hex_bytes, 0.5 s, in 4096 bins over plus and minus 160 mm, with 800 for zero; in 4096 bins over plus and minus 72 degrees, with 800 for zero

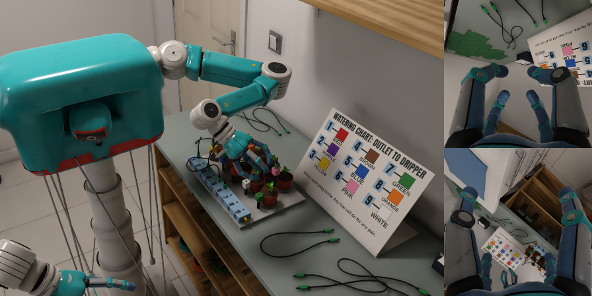R -236 752 482, 65 76 8, -26 13 96, 126, tips 0 -73 123, 72 0 123, 0 72 123, -72 0 123. L 108 715 886, 72 65 -27, -22 57 79, 40, tips 0 27 123, 27 0 123, 0 -27 123, -27 0 123. Base. Camera 1003, 0 59 81, 100 0 0

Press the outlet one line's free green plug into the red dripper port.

7F67EF8138008008000008008008008008008008008008008008008007FD7FA813800800800AEB80080080080080080080080080080080080064E8037D1
